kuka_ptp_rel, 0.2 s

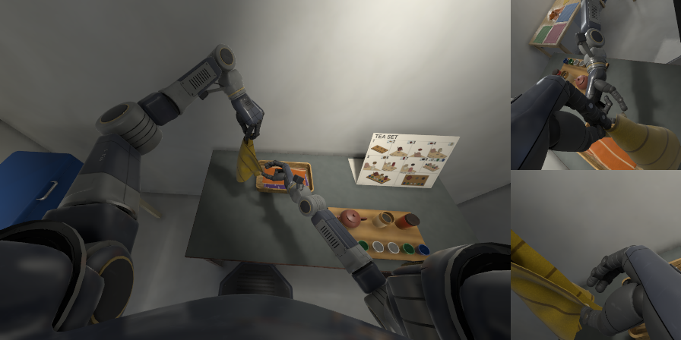R joints 87 20 -116 90 44 -9 50, 503 -22 279, 31 89 -35, 95 -33 0, 26, tips 15 26 124, 24 68 125, 6 68 125, -10 40 66, -21 39 59. L joints 11 85 -77 41 113 -100 -95, 542 50 434, 0 0 -100, 62 78 0, 0, tips 13 -43 124, 26 -46 124, 9 -52 127, -10 -43 56, -22 -41 51. Torso joints 780. Base. Head 3 56. Camera 103 3 871, 56 3 -83, 5 -100 0

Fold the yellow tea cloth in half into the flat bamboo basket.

R: PTP_REL {A1 -1.28, A2 -1.23, A3 1.25, A4 -0.96, A5 -0.48, A6 0.02, A7 -0.45}
R: GRIP(26.7)
